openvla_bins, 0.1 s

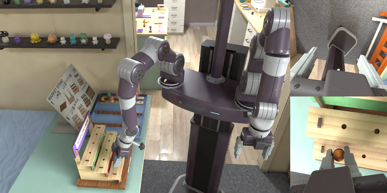R -142 318 1185, -34 81 47, -23 -56 79, 26. L 404 223 933, 4 81 59, -100 -2 9, 94. Base. Camera 1054, -4 -81 -59

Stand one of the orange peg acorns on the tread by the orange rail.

128 130 130 130 128 127 0 128 128 128 128 128 128 255 128 128 128
